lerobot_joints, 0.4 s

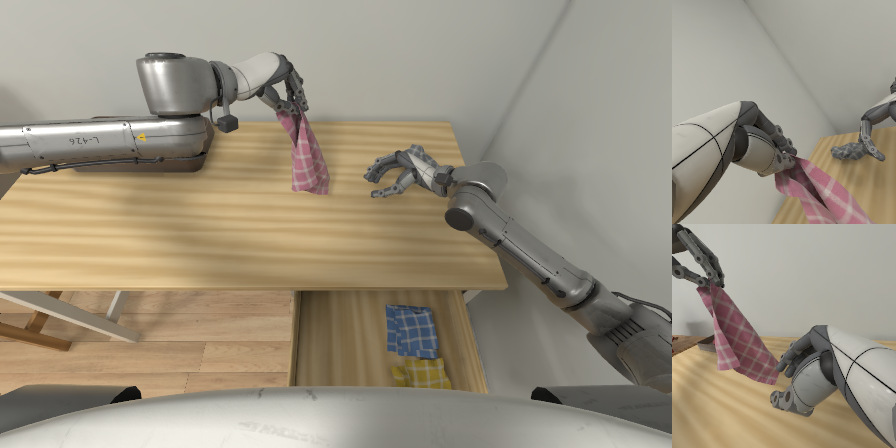R joints 18 42 -33 120 49 -39 53, 582 -89 1009, -3 77 -64, 97 18 17, 30, tips 15 28 134, 25 74 135, 6 73 135, -11 74 131. L joints 64 66 -74 121 17 -23 69, 646 78 1174, 36 -39 -85, -58 62 -53, 0, tips 17 -43 135, 27 -56 136, 6 -54 137, -11 -52 132. Torso joints 832. Base. Head 0 56. Camera 127 0 1518, 56 0 -83, 0 -100 0
{"right_j1.pos": 18.0, "right_j2.pos": 41.8, "right_j3.pos": -33.5, "right_j4.pos": 120.1, "right_j5.pos": 48.6, "right_j6.pos": -38.8, "right_j7.pos": 53.5, "right_grip.pos": 29, "right_thumb_x.pos": 14.8, "right_thumb_y.pos": 27.7, "right_thumb_z.pos": 133.9, "right_index_x.pos": 24.7, "right_index_y.pos": 73.5, "right_index_z.pos": 135.2, "right_middle_x.pos": 6.5, "right_middle_y.pos": 73.5, "right_middle_z.pos": 135.0, "right_ring_x.pos": -11.2, "right_ring_y.pos": 74.3, "right_ring_z.pos": 131.3, "left_j1.pos": 64.0, "left_j2.pos": 66.1, "left_j3.pos": -74.2, "left_j4.pos": 121.2, "left_j5.pos": 16.6, "left_j6.pos": -23.0, "left_j7.pos": 69.1, "left_grip.pos": 0, "left_thumb_x.pos": 17.2, "left_thumb_y.pos": -43.2, "left_thumb_z.pos": 135.3, "left_index_x.pos": 26.5, "left_index_y.pos": -55.6, "left_index_z.pos": 136.1, "left_middle_x.pos": 6.4, "left_middle_y.pos": -53.8, "left_middle_z.pos": 137.1, "left_ring_x.pos": -11.1, "left_ring_y.pos": -51.7, "left_ring_z.pos": 131.8, "t1.pos": 831.8, "forward.pos": 0.0, "left.pos": 0.0, "turn_left.pos": 0.0, "pan.pos": 0.1, "tilt.pos": 55.9}

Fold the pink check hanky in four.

{"right_j1.pos": 17.5, "right_j2.pos": 39.5, "right_j3.pos": -32.6, "right_j4.pos": 118.9, "right_j5.pos": 50.5, "right_j6.pos": -37.2, "right_j7.pos": 55.6, "right_grip.pos": 29, "right_thumb_x.pos": 15.2, "right_thumb_y.pos": 27.3, "right_thumb_z.pos": 134.0, "right_index_x.pos": 24.7, "right_index_y.pos": 73.4, "right_index_z.pos": 135.2, "right_middle_x.pos": 6.5, "right_middle_y.pos": 73.4, "right_middle_z.pos": 135.1, "right_ring_x.pos": -11.3, "right_ring_y.pos": 74.2, "right_ring_z.pos": 131.3, "left_j1.pos": 71.5, "left_j2.pos": 67.2, "left_j3.pos": -83.0, "left_j4.pos": 115.8, "left_j5.pos": 24.2, "left_j6.pos": -7.7, "left_j7.pos": 61.8, "left_grip.pos": 0, "left_thumb_x.pos": 19.2, "left_thumb_y.pos": -60.9, "left_thumb_z.pos": 129.1, "left_index_x.pos": 22.8, "left_index_y.pos": -46.4, "left_index_z.pos": 132.0, "left_middle_x.pos": 5.8, "left_middle_y.pos": -46.3, "left_middle_z.pos": 133.2, "left_ring_x.pos": -11.1, "left_ring_y.pos": -51.9, "left_ring_z.pos": 131.7, "t1.pos": 831.9, "forward.pos": 0.0, "left.pos": -0.1, "turn_left.pos": 0.0, "pan.pos": 0.1, "tilt.pos": 55.9}
